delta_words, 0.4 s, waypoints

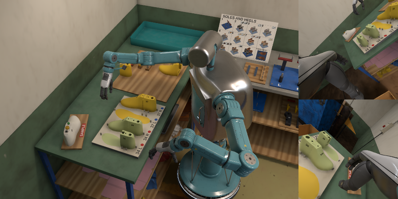R -278 1243 1414, 0 100 0, -39 0 -92, 46, tips 15 17 124, 21 77 126, 4 78 125. L 36 1249 945, 0 100 0, 96 0 -28, 96, tips 15 12 123, 21 -106 124, 4 -106 125. Base. Camera 2246, -2 67 74, 100 3 0

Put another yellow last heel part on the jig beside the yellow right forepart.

R left 19 away 145 cw 1 open 1t500500500i500500500m500500500 L right 0 tipaway 0t500500500i500500500m500500500 B500500500
